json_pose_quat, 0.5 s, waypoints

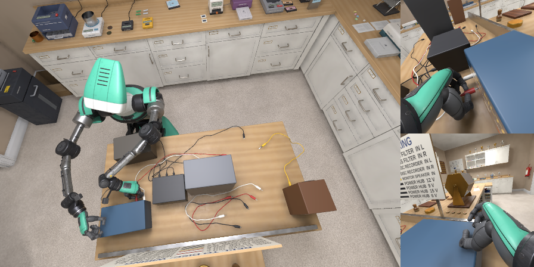R 829 -37 132, 25 76 -60, 94 -4 34, 12, tips 18 28 105, 18 67 108, 6 43 74, -10 40 66, -21 39 60. L 689 81 31, 37 2 -93, 7 -100 0, 0, tips 18 -35 106, 18 -56 109, 6 -45 62, -10 -42 57, -22 -42 51. Base. Camera 838 490 1110, -43 0 -90, 11 99 -5
{"right": {"position": [0.829, -0.037, 0.132], "rotation": [0.178, -0.595, -0.669, -0.409], "gripper": 0.012, "thumb": [0.018, 0.028, 0.105], "index": [0.018, 0.067, 0.108], "middle": [0.006, 0.043, 0.074], "ring": [-0.010, 0.040, 0.066], "little": [-0.021, 0.039, 0.060]}, "left": {"position": [0.689, 0.081, 0.031], "rotation": [0.005, -0.982, -0.034, -0.187], "gripper": 0.000, "thumb": [0.018, -0.035, 0.106], "index": [0.018, -0.056, 0.109], "middle": [0.006, -0.045, 0.062], "ring": [-0.010, -0.042, 0.057], "little": [-0.022, -0.042, 0.051]}, "base": [0.000, 0.000, 0.000]}

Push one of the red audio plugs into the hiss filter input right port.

{"right": {"position": [0.831, -0.037, 0.118], "rotation": [0.173, -0.592, -0.672, -0.410], "gripper": 0.022, "thumb": [0.012, 0.018, 0.105], "index": [0.017, 0.068, 0.108], "middle": [0.007, 0.043, 0.073], "little": [-0.021, 0.039, 0.059]}, "left": {"position": [0.692, 0.080, 0.030], "thumb": [0.021, -0.059, 0.090], "index": [0.024, -0.032, 0.089], "middle": [0.006, -0.044, 0.063], "ring": [-0.010, -0.043, 0.056], "little": [-0.021, -0.041, 0.052]}}
